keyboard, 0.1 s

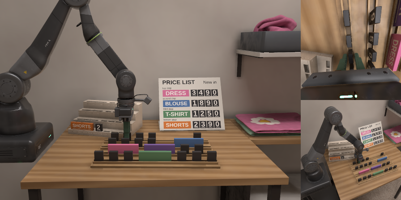R -97 383 1152, 0 100 1, -3 1 -100, 24. Base. Camera 1225, 0 20 98, 100 1 0

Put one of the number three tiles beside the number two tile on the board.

> x24
